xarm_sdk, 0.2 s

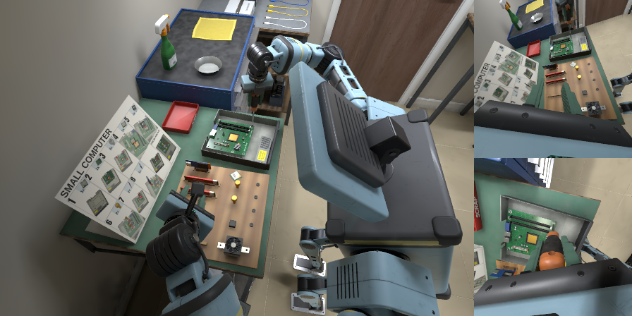R 455 -393 168, 4 -1 -100, -91 -42 -3, 33. L 528 133 325, 16 -79 -59, -87 17 -47, 35. Base. Camera 365 417 911, 11 -57 -81, -98 -20 0
right.set_servo_cartesian([455.5, -392.7, 168.3, -178.4, -1.4, -65.3])
right.set_gripper_position(254)
left.set_servo_cartesian([528.0, 133.4, 325.4, -141.4, -41.4, -129.2])
left.set_gripper_position(268)
base.move(0.0, 0.0, 0.0)

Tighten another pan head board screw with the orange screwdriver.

right.set_servo_cartesian([456.8, -393.5, 165.3, -178.4, -0.9, -94.2])
right.set_gripper_position(0)
left.set_servo_cartesian([528.4, 133.1, 325.3, -141.4, -41.4, -129.2])
base.move(0.0, -0.2, 0.0)
